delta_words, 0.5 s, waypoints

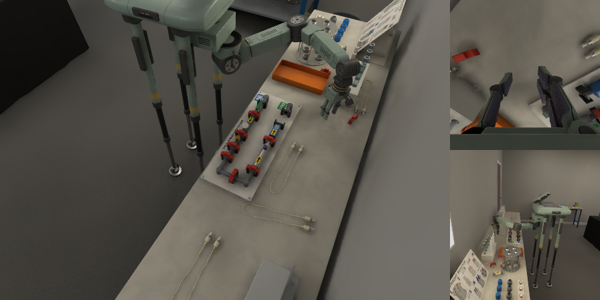R 474 966 916, -1 100 0, -90 -1 -44, 48. Base. Camera 1080, 0 81 59, 100 1 0

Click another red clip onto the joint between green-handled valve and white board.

R right 158 down 18 away 49 ccw 19
